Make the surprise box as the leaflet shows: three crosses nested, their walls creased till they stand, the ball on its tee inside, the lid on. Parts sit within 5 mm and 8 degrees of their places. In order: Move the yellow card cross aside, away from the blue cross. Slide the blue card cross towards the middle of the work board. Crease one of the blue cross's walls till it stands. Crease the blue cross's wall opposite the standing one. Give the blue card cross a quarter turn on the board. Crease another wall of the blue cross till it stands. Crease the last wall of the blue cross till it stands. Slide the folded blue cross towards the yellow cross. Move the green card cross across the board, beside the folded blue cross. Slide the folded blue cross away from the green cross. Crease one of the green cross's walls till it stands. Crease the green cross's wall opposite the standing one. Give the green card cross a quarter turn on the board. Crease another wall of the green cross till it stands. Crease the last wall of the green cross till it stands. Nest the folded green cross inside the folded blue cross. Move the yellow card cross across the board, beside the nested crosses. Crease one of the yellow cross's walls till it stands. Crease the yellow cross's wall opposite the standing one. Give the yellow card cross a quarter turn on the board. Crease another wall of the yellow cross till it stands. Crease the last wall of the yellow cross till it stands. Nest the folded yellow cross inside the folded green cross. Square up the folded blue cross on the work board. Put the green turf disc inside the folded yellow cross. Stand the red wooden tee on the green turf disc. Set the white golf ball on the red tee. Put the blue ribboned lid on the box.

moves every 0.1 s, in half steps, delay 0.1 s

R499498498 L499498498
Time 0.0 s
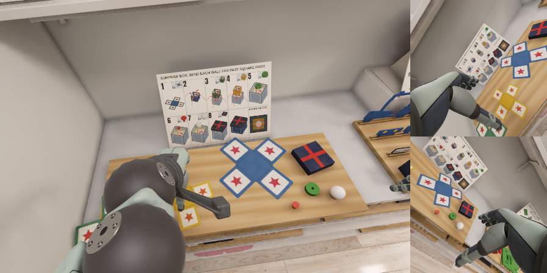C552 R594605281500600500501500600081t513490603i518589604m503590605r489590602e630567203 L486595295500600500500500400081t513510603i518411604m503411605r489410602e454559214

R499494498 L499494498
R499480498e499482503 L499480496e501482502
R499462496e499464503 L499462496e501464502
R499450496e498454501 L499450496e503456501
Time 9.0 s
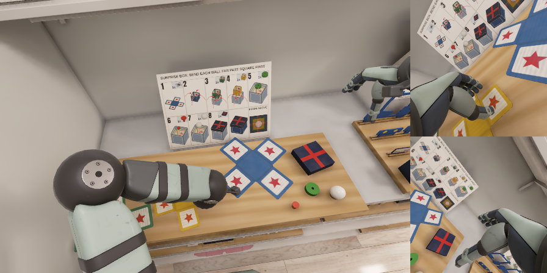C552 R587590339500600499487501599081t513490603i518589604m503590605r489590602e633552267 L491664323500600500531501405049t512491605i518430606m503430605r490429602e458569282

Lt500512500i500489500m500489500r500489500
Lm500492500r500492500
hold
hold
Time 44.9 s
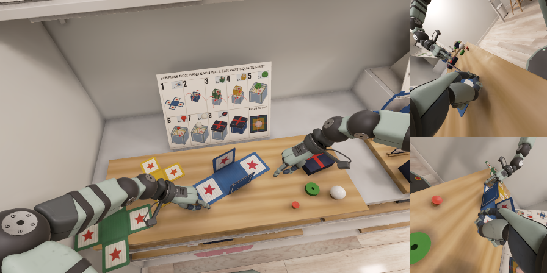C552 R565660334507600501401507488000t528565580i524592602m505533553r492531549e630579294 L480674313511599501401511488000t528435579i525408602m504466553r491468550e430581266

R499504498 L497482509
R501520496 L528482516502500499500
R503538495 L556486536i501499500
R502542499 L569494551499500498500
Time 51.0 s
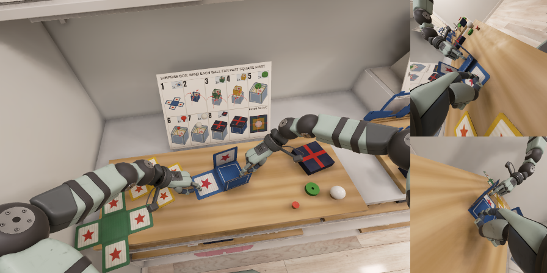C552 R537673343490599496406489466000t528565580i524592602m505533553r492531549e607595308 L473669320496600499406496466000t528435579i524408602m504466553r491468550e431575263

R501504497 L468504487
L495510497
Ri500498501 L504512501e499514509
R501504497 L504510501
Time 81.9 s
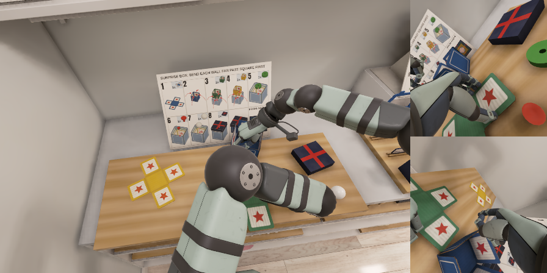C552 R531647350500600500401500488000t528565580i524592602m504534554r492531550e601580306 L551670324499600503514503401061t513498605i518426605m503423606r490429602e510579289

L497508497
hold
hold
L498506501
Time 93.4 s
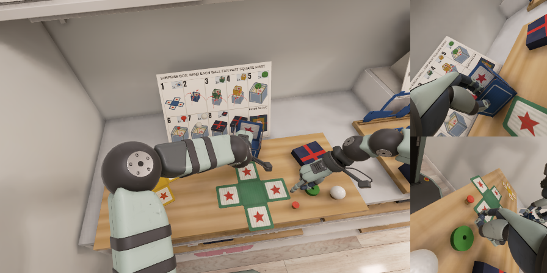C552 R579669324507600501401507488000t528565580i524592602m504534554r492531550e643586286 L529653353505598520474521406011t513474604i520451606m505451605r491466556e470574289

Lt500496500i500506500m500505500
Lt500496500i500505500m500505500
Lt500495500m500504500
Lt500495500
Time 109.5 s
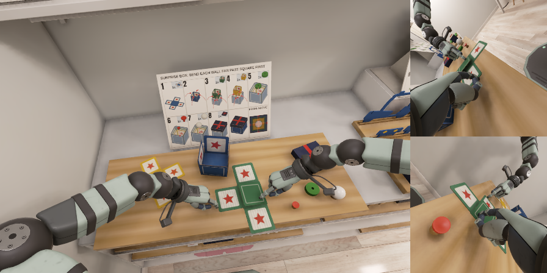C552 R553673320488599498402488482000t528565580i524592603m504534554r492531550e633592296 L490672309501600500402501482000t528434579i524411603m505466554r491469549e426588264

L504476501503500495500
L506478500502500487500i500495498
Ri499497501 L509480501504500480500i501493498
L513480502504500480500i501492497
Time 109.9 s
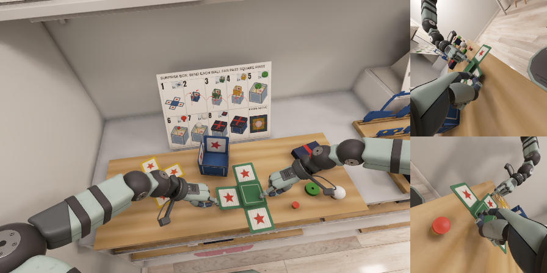C552 R553673320488599498402488482000t528565580i524593602m504534554r492531550e633592296 L492667309508600502402509482000t528434579i523412603m505466554r491469549e423589260

L515480501503500482500i501491497
L504484499502500493500i501492497
L486490496499498504500
Ri500496501 L475504495499498509500i500502501
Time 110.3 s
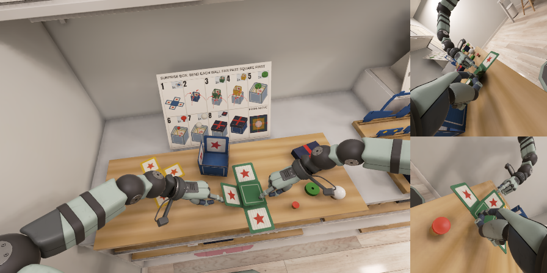C552 R553673320488599498402488482000t528565580i524593601m504534554r492531550e633592296 L493664310517599504403517483000t528434579i525403600m505466554r491469549e422589257

L477518493499500509500i500504501
Ri500495502 L484516497
Li500503501
Ri500494502
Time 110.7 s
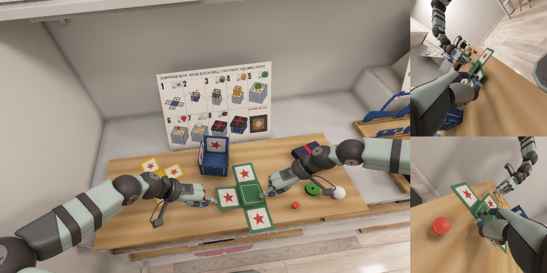C552 R553673320489599498402488482000t528565580i524594601m504534554r492531550e633592296 L489666309512599503402513482000t528434579i524407601m505466554r491469549e421589257

L501498497
Ri499493502
R501504497 L499502498
R502494499 L496522499499500503500
R503484501501502497500i499493503 L489540499499502504500
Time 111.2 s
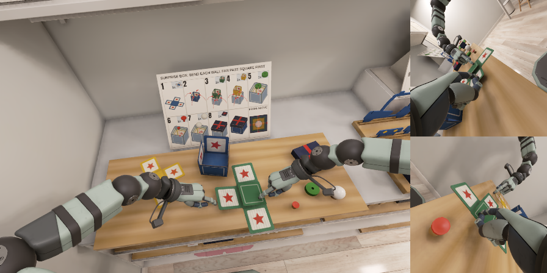C552 R553673320489599498402489482000t528565580i524593601m504534554r492531550e633592296 L488667309512599503402512482000t528434579i524408602m505466554r491469549e421589257

R509478501 L494532500499502503500
R520478498501500497500i500498501 L499516498
R534488476502500493500i501503499e525494479
R541498451501500489500i501505498
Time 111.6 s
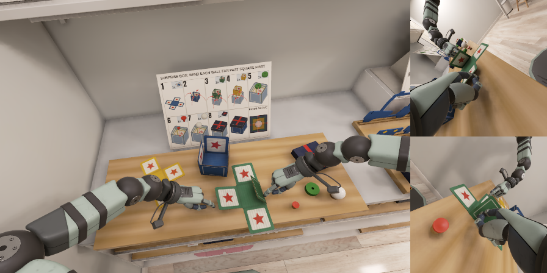C552 R556669320491600499402491483000t528565580i523587604m504534554r492531550e635590295 L487673309510599501402510483000t528434579i524408602m505466554r491469549e422591259

R533504428
R511506418i500503499
R474508433
R446510457
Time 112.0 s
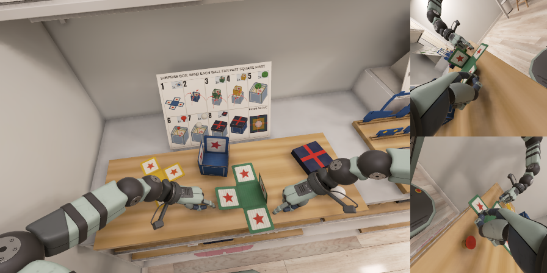C552 R559670304495600499402495483000t528565580i524592602m504534554r492531550e642590289 L487673309510599502402510483000t528434579i524408602m505466554r491469549e422591259

R455512477
R482512491
R499510498
R504510499
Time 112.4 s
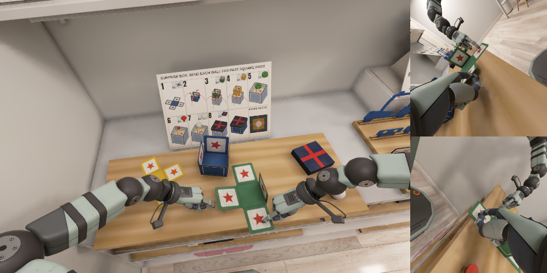C552 R553673301495600499402495483000t528565580i524593602m504534554r492531550e638590293 L487673309510599501402511483000t528434579i524408602m505466554r491469549e422591259

R503508497502500499500
hold
hold
Ri500497501
L504500499
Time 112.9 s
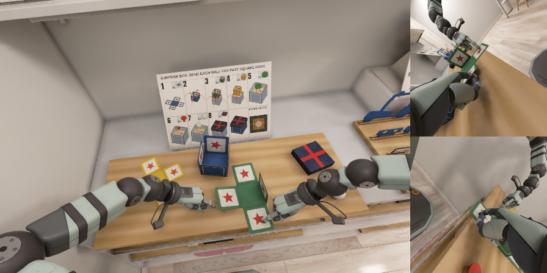C552 R553673301494600499402494483000t528565580i524594601m504534554r492531550e638591292 L487673309510599502402511483000t528434579i524408602m505466554r491469549e422591259

Ri500496501 L513500500501500496500
L520498504502500493500
Ri501496502 L520480502501500497500
L517460501
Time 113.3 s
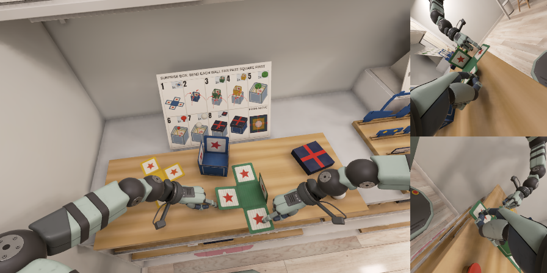C552 R553673301494600499402494483000t528565580i524594601m504534554r492531550e638591292 L490673310513599502402513483000t528434579i524408602m505466554r491469549e423592260

L520456502502500493500e498496494
Ri500495502 L526464502503500484500
L533468504502500487500
L540468506
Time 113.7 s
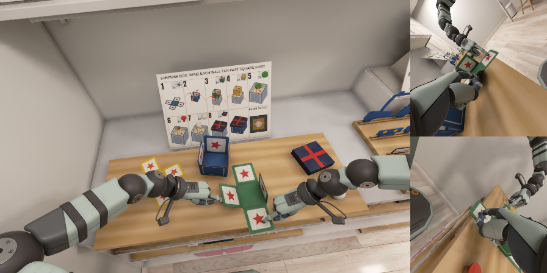C552 R553673301494600499402494483000t528565580i524594602m504534554r492531550e638591292 L495664311520598504403520483000t528434579i524408602m505466554r491469549e422590259

L549472507
L554478505501500502500
L554482505497500511500
Ri500495502 L552486506496500520500
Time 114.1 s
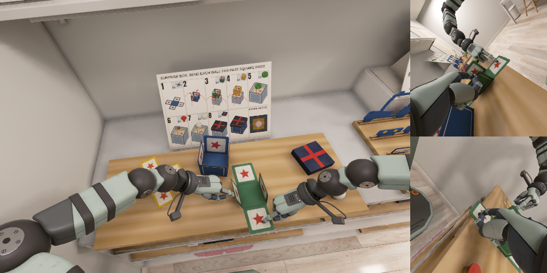C552 R553673301494600499402493483000t528565580i524593602m504534554r492531550e638591292 L504659312520598504403520483000t528434579i524408602m505466554r491469549e426588264

L547502510496500527500
L542520512496500527500
L528538508497500516500
Ri500495501 L511548503e517526526
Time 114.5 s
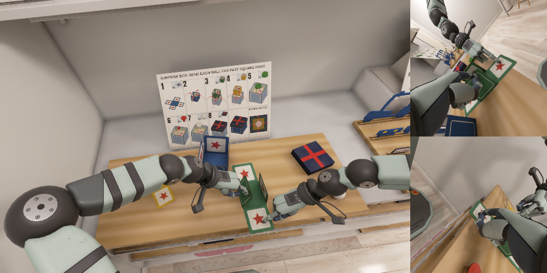C552 R553673301494600499402493483000t528565580i524593602m504534554r492531550e638591292 L514660315502600500401502483000t528434579i524408602m505466554r491469549e439580275

L495546497503500495500e492540509
Ri500494502 L486540496503500489500
Ri500493502 L486532496504500486500i499499500
L491522497504500486500
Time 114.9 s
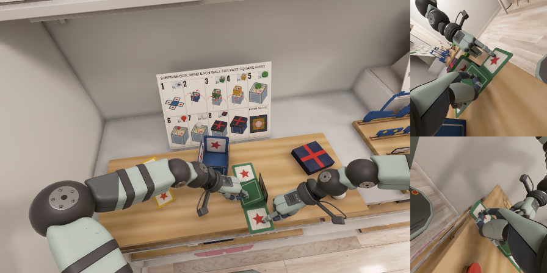C552 R553673301494600499402494483000t528565580i524593601m504534554r492531550e638591292 L514671315505600501402505483000t528434579i524408602m505466554r491469549e437589277

L494514496501500491500
Ri499493502 L497510497
Li501500500
Ri499492503
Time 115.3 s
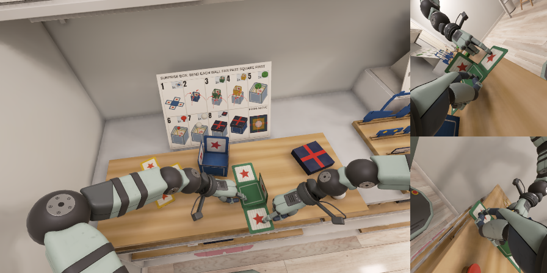C552 R553673301494600499402494483000t528565580i524593601m504534554r492531550e638591292 L513674315511599502402511483000t528434579i524406602m505466554r491469549e436592277

hold
Li500501500
R504500499
R504468501501500496500 Li500502500
R507432502500500494500 Li500504501
R506410504502500493500i500502500e507450477
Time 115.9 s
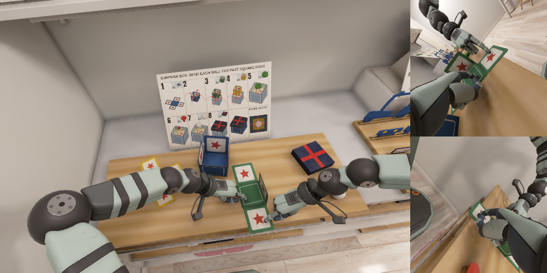C552 R553671301495600499402494483000t528565580i524587604m504534554r492531550e638589292 L513674315511599502402511483000t528434579i524406601m505466554r491469549e436592277

R506412511502500493500i501506498e502456480
R497432535500500494500i501506498e485464499 L499500498i500504501
R486458561501500496500e466474517
R477482577i500502499e453484530 Li500502501
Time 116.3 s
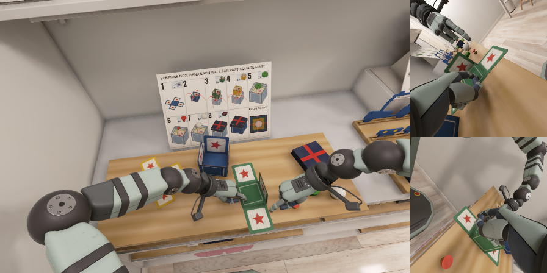C552 R554653305499600500401499483000t528565580i524590603m504534554r492531550e639580288 L513673314511599502402511483000t528434579i524408602m505466554r491469549e436591277

R477498577e450498535
R488520546e467510528
R501534516e488518516
R522524503e509514501
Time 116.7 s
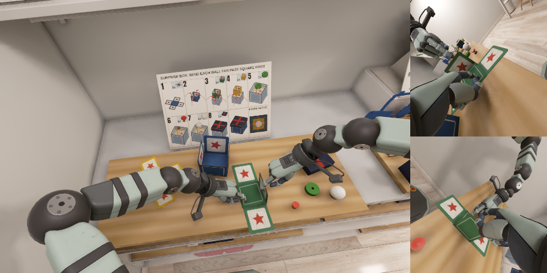C552 R550653320500600500402500482000t528565580i524592602m504534554r492531550e630578294 L513674315511599502402511483000t528434579i525408602m505466554r491469549e436592277

R537506503e520508489
R528496501 L499492498
R510498499 L495484497
L482482497i499501501
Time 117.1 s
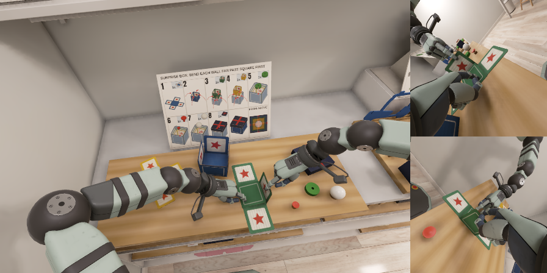C552 R556656321500600500402500483000t528565580i524592602m504534554r492531550e633580292 L513672315511599502402511483000t528434579i524410602m505466554r491469549e435590276

L471482495501500502500i500499500
L470468493500500506500i500498499
L479448494497500511500
L494428496498500513500
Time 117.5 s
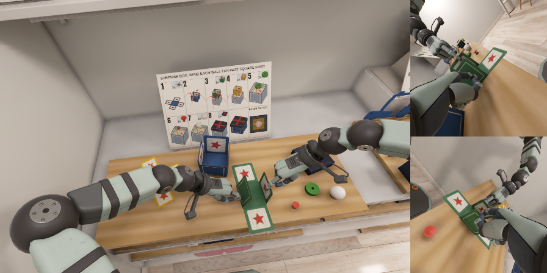C552 R555656321500600500402500483000t528565580i524592602m504534554r492531550e633580293 L507667314508600502402508483000t528434579i524409602m505466554r491469549e433585271

L508420498498500513500e517450493
L513434500499500509500
L518460503
L535484505
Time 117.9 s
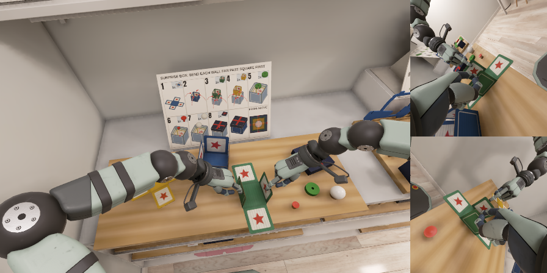C552 R556656321500600500402500483000t528565580i524592602m504534554r492531550e633580293 L509652314500600500402500483000t528434579i524408602m505466554r491469549e436576270

L551504507
L537524503
L510534499
L479524494
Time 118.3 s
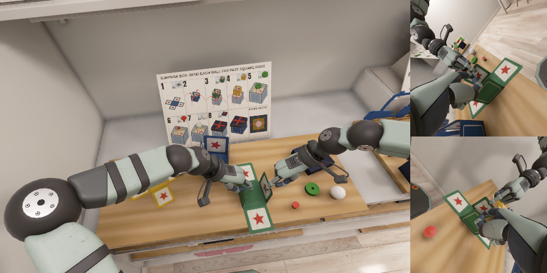C552 R556656321500600500402500483000t528565580i524592602m504534554r492531550e633580293 L516654315500600500402500483000t528434579i524408602m505466554r491469549e441577276

R497494497 L459500490
R497476497 L470474491
R503460497 L492460490
R532468502 L521470460499504498500
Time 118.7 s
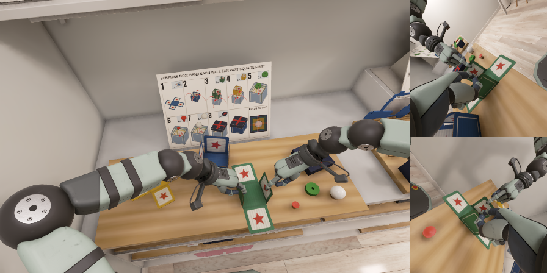C552 R555654321500600500402500483000t528565580i524592602m504534554r492531550e633579292 L511654314500600500402500483000t528434579i524408602m505466554r491469549e437577272

R561490506 L543494425500506494500e491504492
R570510509499502498500 L558514420501506491500e499516509
R556524511500502494500 L565528435501504491500e516522529
R517542513501506489500 L571546466501504491500e540532552
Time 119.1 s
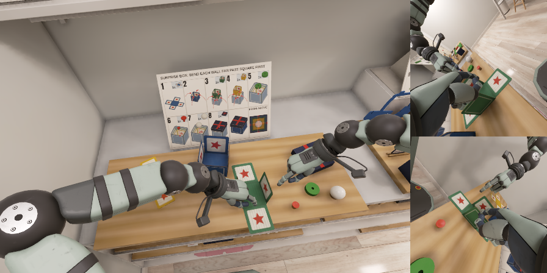C552 R566651322500600500401500483000t528565580i524592602m504534554r492531550e639579287 L519652302504600501401504486000t528434579i524408602m505466554r491469549e436576271

R480554511503508489500 L572564495499502492500e551548566
R477536507502504493500 L557578509500500494500
R490510501 L538584507501500496500
L519562500
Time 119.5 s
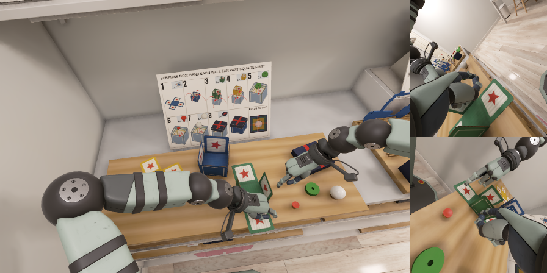C552 R566660325507600500401507487000t528565580i524592602m504534554r492531550e635580291 L534668300509600501401509488000t528434579i524408602m505466554r491469549e447589285

L503534497
L491512497
L479502494
L455500483
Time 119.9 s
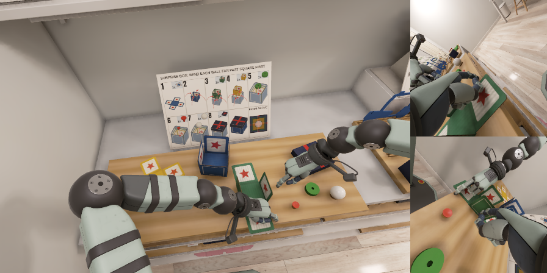C552 R566660325507600501401507487000t528565580i524592602m504534554r492531550e636580291 L535675299510599501401510488000t528434579i524407601m505466554r491469549e448592286

L432500472
L419500472i500502501
L415500479
L415500492e437504436
